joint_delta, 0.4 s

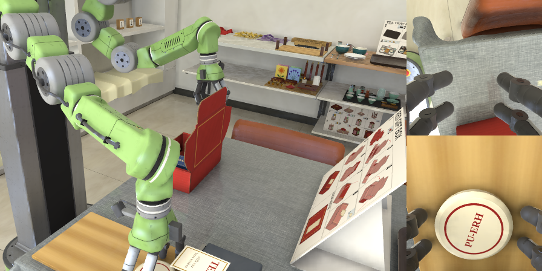R joints 18 56 1 29 149 102 38, 664 -379 23, 3 0 -100, -4 100 0, 95, tips 19 -55 146, 18 55 146, -18 55 146, -18 -55 146. L joints 12 -35 79 75 127 141 -73, 450 271 127, 18 1 -98, 98 -11 17, 44, tips 18 30 147, 18 -30 147, -18 -30 147, -18 30 147. Torso joints 652. Base. Camera 948 -790 551, -40 81 -42, 88 47 6

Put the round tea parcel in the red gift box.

R501488509510495509495499t500500500i500500500m500500500r500500500 L500500500500500500500501t500500500i500500500m500500500r500500500 B500500500
